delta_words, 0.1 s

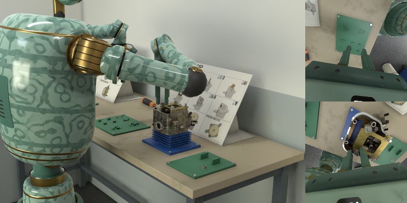R 39 430 1611, 0 100 0, 96 0 -28, 21. L -140 394 1813, -1 100 1, -81 0 -58, 30. Base. Camera 606, 0 26 97, 100 -1 0

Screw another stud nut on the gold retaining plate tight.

R up 1 ccw 2 open 6 L right 0 tipaway 0 B500500500
